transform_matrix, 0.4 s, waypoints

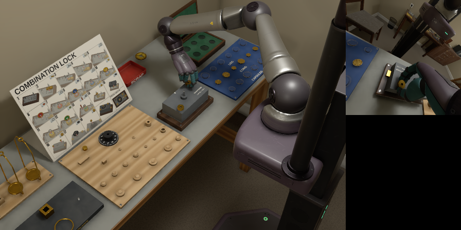R 514 -142 85, 0 -1 -100, -96 27 0, 17, tips 16 31 124, 24 63 125, 6 63 125, -10 42 56, -22 41 51. Base. Camera -231 985 1272, 41 -57 -71, -81 -59 0
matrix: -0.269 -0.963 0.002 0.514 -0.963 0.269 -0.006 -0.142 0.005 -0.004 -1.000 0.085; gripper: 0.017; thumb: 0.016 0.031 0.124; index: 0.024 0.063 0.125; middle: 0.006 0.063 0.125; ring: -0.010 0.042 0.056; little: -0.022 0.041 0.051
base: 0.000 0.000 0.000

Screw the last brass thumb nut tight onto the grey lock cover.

matrix: -0.942 -0.334 0.004 0.514 -0.334 0.942 0.000 -0.142 -0.004 -0.002 -1.000 0.085; gripper: 0.002; thumb: 0.017 0.042 0.121; index: 0.022 0.057 0.123; middle: 0.006 0.057 0.122; ring: -0.010 0.043 0.055; little: -0.021 0.041 0.052
